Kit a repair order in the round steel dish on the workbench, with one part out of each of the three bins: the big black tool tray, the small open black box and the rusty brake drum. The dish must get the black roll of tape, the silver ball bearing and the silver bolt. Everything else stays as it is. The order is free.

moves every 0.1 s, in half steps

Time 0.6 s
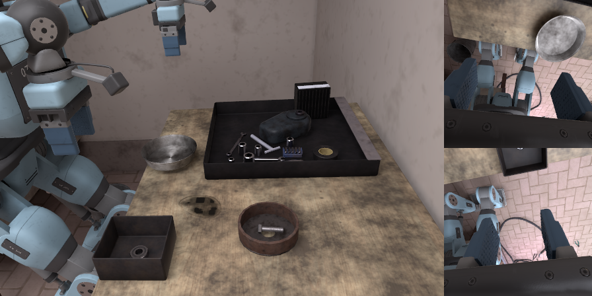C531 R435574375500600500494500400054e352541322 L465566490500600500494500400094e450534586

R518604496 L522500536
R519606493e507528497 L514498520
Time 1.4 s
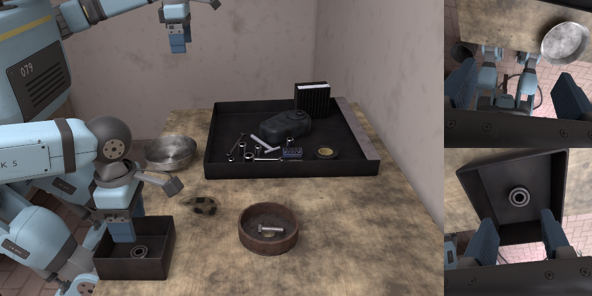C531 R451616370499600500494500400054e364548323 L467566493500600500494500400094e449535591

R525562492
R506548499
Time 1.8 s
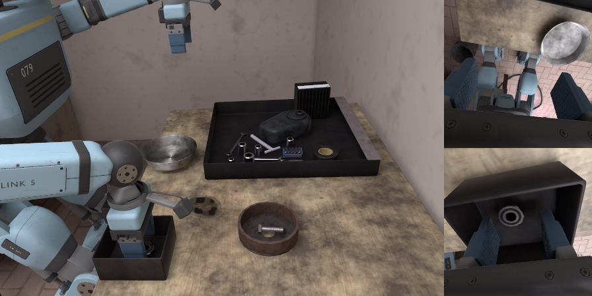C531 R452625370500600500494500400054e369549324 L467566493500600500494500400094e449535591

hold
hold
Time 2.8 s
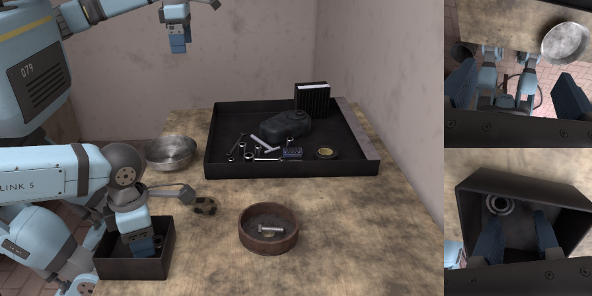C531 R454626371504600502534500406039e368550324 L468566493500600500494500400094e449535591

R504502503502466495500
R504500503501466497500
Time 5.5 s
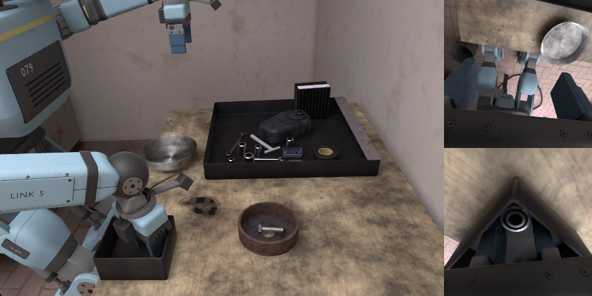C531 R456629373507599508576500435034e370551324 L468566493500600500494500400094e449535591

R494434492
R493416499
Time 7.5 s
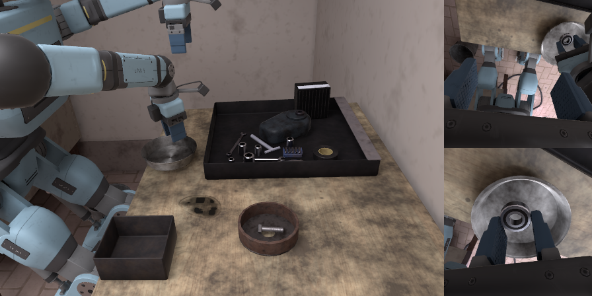C531 R460615457509599505553500415034e425537366 L468566493500600500494500400094e449535590

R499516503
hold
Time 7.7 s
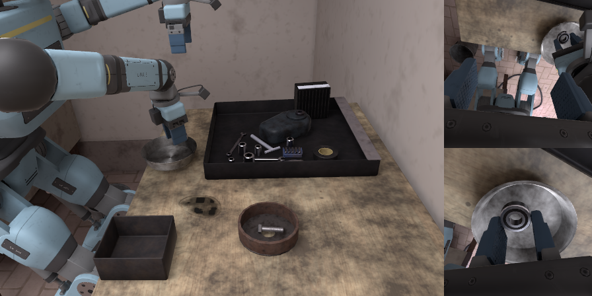C531 R461618459509599506553500415034e426538367 L467566493500600500494500400094e449535591

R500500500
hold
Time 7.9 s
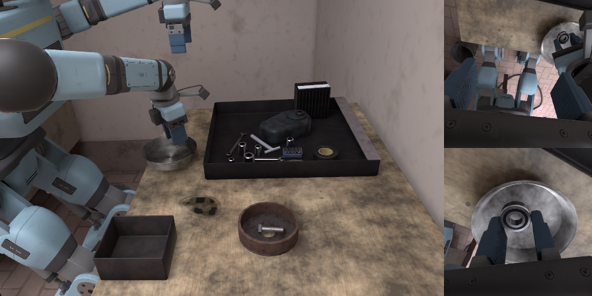C531 R461618459509599506553500415034e426538367 L467566493500600500494500400094e449535591

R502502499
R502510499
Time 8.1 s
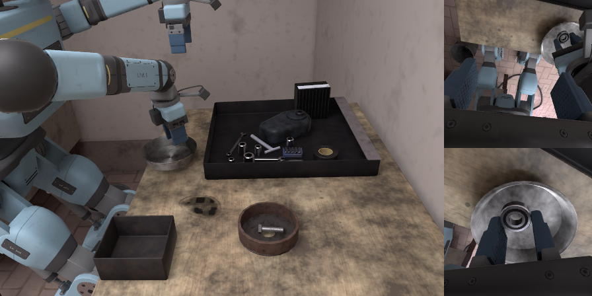C531 R461618459509599506553500415034e426539367 L467566493500600500494500400094e449535591

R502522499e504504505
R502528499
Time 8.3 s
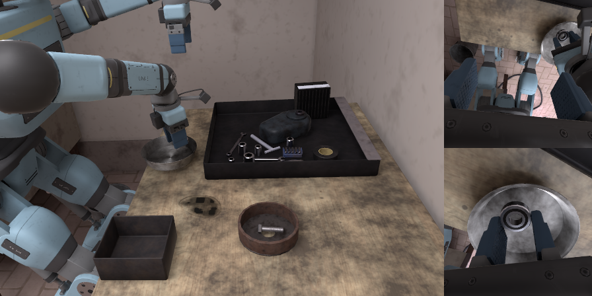C531 R461621458509599506553500415034e426539367 L467566493500600500494500400094e449535591

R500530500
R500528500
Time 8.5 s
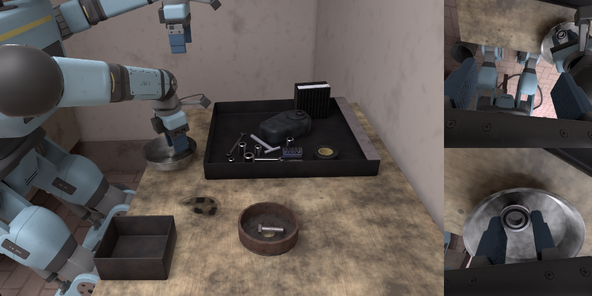C531 R461624458509599506553500415034e427541368 L467566493500600500494500400094e449535591

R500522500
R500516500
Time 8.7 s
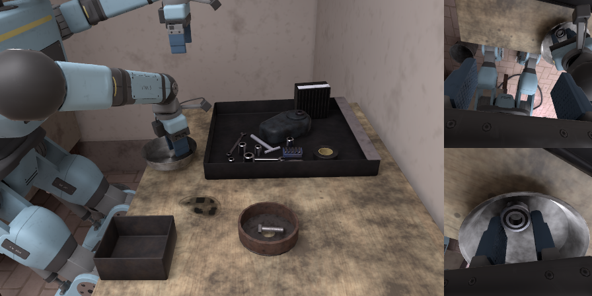C531 R461626458509599506553500415034e428542368 L468566493500600500494500400094e449535591

R500510500500500500510
R500504500500500500507
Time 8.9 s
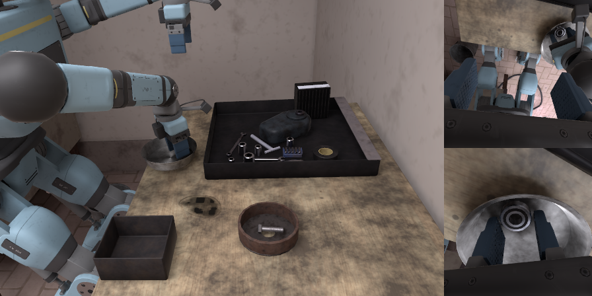C531 R461628458509599506553500415044e428543368 L467566493500600500494500400094e449535591

hold
hold
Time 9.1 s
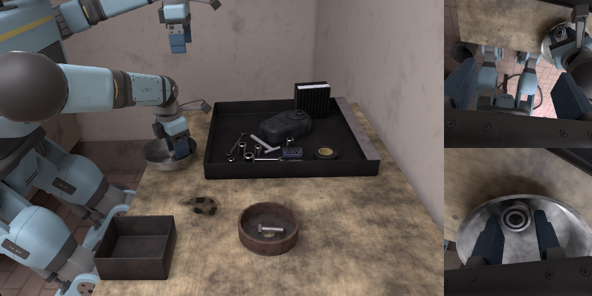C531 R461628458509599506553500415041e428543368 L467566493500600500494500400094e449535591

hold
hold
R500482500
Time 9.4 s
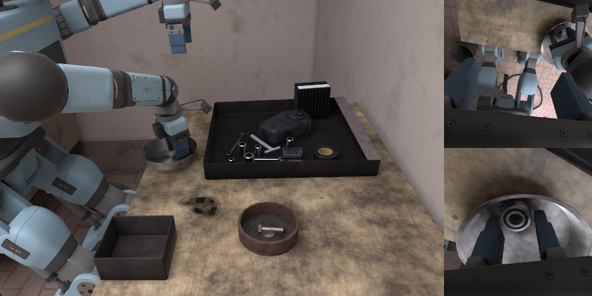C531 R461628458509599506553500415041e428543368 L467566493500600500494500400094e449535591

R501462497498502501500
R512440483499506503500e484468486
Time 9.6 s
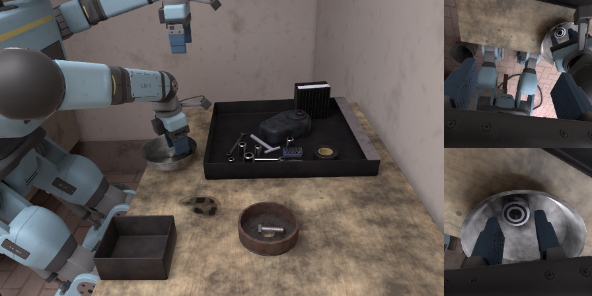C531 R461625458509599506552500415041e427541367 L468566493500600500494500400094e449535591

R525430464499508503497e473464473
R541446438499514503500e466476463
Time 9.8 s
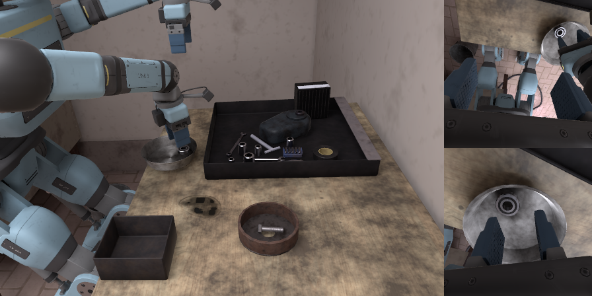C531 R464616454508600505549500413041e424537364 L467566493500600500494500400094e449535591

R554470418500518504500e468494462
R561488410500518504500e471504463
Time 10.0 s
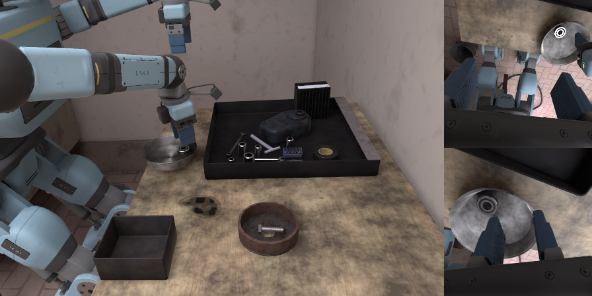C531 R468612448507600504545501411038e420536360 L467566493500600500494500400094e449535591

R563496409499520503500e473506467
R560500409499520503500e479510475
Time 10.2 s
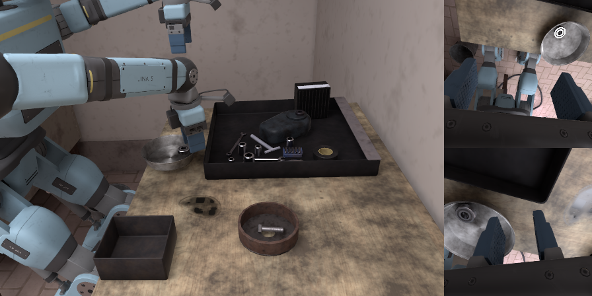C531 R475611438506600504538502408038e417537356 L467566493500600500494500400094e449535591

R562500408499520503500e483510479
R562500408498520501500e484510481
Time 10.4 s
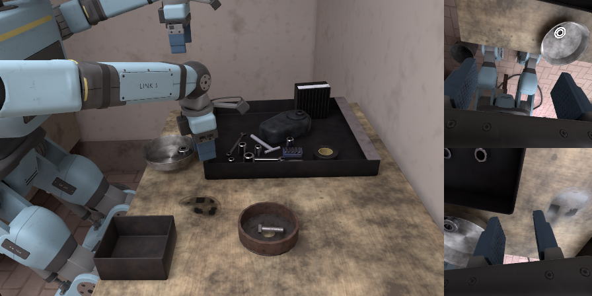C531 R483611425504600503529502404038e415538354 L467566493500600500494500400094e449535591

R561502410498520501500e489510487
R561502410499520503500e494510492
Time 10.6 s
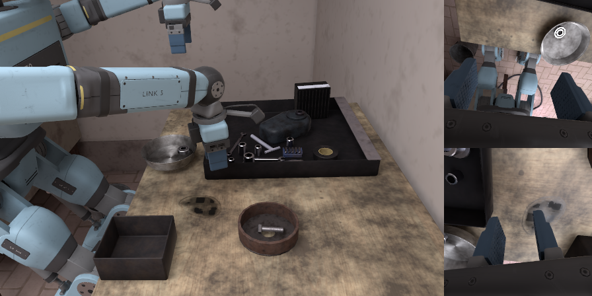C531 R490611415504600503521502402038e414539352 L467566493500600500494500400094e449535591

R563502409499518503500e498510496
R563502409498518501500e505512502
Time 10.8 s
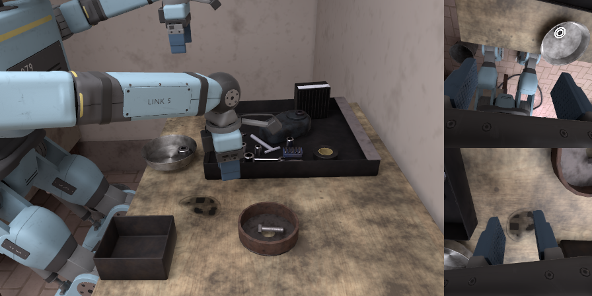C531 R495611407503600503516502401038e414541352 L467566493500600500494500400094e449535591

R561506410498520501500e510514506
R556520415499520503500e514522511
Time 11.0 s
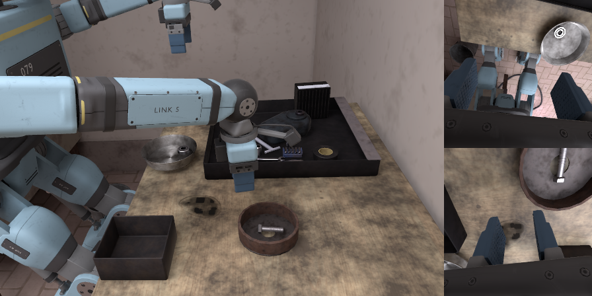C531 R504612395502600502507502400038e415542352 L467566493500600500494500400094e449535591

R552534424499518503500e522526518
R538546446498516501500
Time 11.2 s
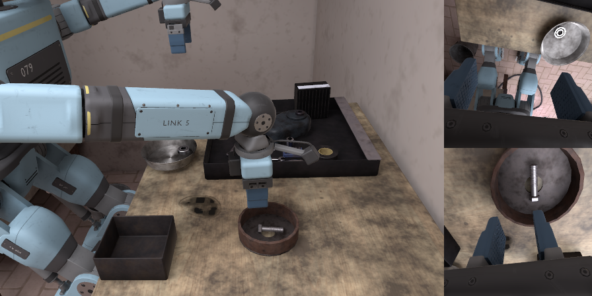C531 R510616386501600502500502400038e417545354 L467566493500600500494500400094e449535591

R523550469497512499500
R511542486496506502500
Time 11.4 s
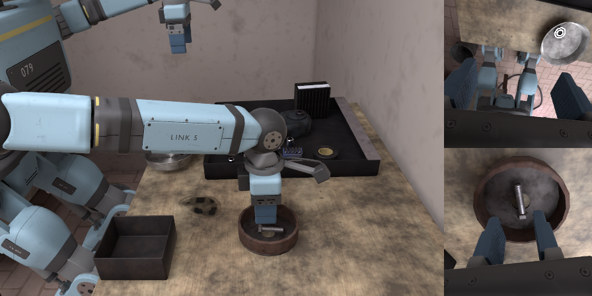C531 R512621382501600501495501400038e419549356 L468566493500600500494500400094e449535591

R505526496
R500512500
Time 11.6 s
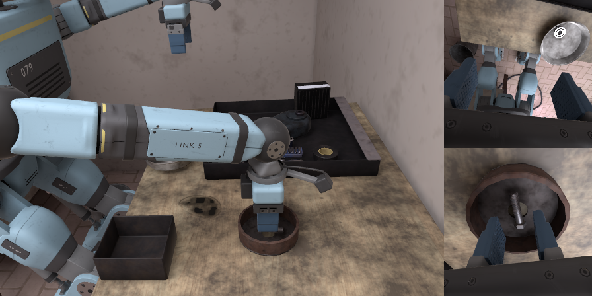C531 R513624381500600500494500400038e420550357 L468566493500600500494500400094e449535591

hold
hold
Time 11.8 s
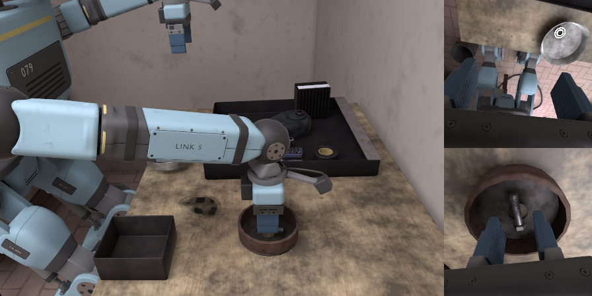C531 R513625381500600500494500400038e420550357 L467566493500600500494500400094e449535591

hold
R500514500500498500500
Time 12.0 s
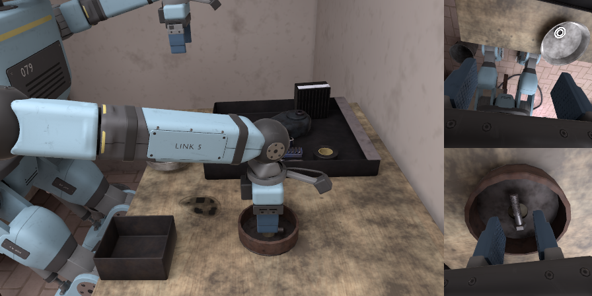C531 R513625381500600500494500400038e420550357 L467566493500600500494500400094e449535591

R499526498
R499528498500498500500
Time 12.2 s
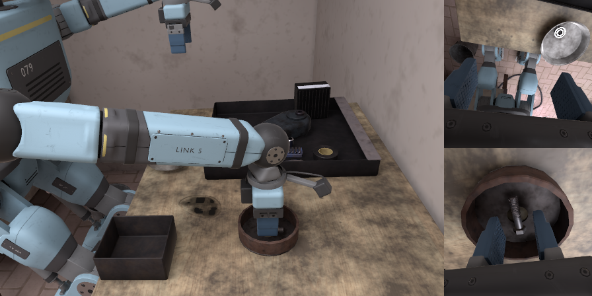C531 R513628381500600500495500400038e420552357 L467566493500600500494500400094e449535591

R500520500
R499510503
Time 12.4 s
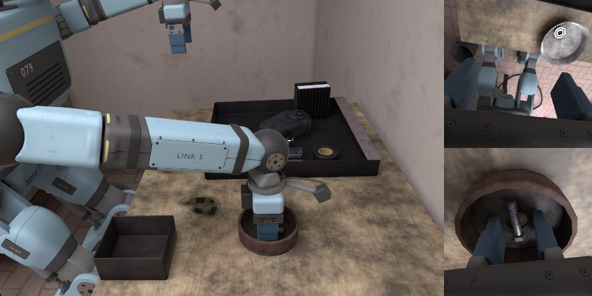C531 R513630381500600500495500400038e420553357 L468566493500600500494500400094e449535591

hold
hold
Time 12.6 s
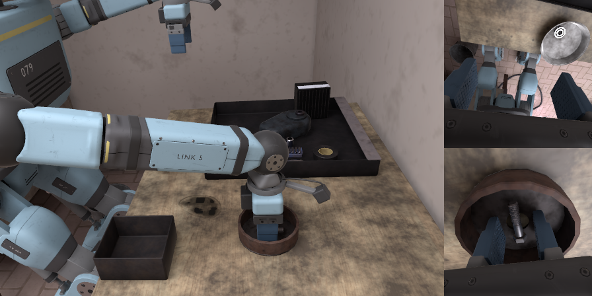C531 R513630381500600500495500400038e421553357 L467566493500600500494500400094e449535591

R500500500500498500462
hold
